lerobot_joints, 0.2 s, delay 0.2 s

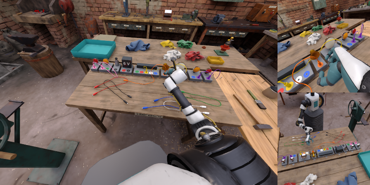R joints 12 39 101 -1 -62 109, 560 -504 921, 75 12 -65, 17 -98 2, 27, tips 17 18 106, 16 76 107, 7 43 74, -10 40 66, -22 39 59. Torso joints 297. Base. Camera 98 -37 1391, 57 -27 -77, -39 -92 2
{"j1.pos": 12.0, "j2.pos": 39.4, "j3.pos": 100.7, "j4.pos": -0.7, "j5.pos": -61.7, "j6.pos": 109.0, "grip.pos": 28, "thumb_x.pos": 16.5, "thumb_y.pos": 17.9, "thumb_z.pos": 106.5, "index_x.pos": 16.4, "index_y.pos": 76.1, "index_z.pos": 107.4, "middle_x.pos": 6.7, "middle_y.pos": 43.4, "middle_z.pos": 73.8, "ring_x.pos": -9.5, "ring_y.pos": 39.9, "ring_z.pos": 66.1, "little_x.pos": -21.6, "little_y.pos": 39.2, "little_z.pos": 59.1, "t1.pos": 296.7, "forward.pos": 0.0, "left.pos": 0.0, "turn_left.pos": 0.0}

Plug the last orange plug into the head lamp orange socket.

{"j1.pos": 23.5, "j2.pos": 23.2, "j3.pos": 102.5, "j4.pos": -0.2, "j5.pos": -70.1, "j6.pos": 81.9, "grip.pos": 29, "thumb_x.pos": 16.9, "thumb_y.pos": 17.4, "thumb_z.pos": 106.0, "index_x.pos": 16.3, "index_y.pos": 76.1, "index_z.pos": 107.5, "middle_x.pos": 6.7, "middle_y.pos": 43.4, "middle_z.pos": 73.9, "ring_x.pos": -9.5, "ring_y.pos": 39.9, "ring_z.pos": 65.4, "little_x.pos": -21.4, "little_y.pos": 39.3, "little_z.pos": 59.2, "t1.pos": 296.6, "forward.pos": 0.1, "left.pos": 0.2, "turn_left.pos": 0.0}
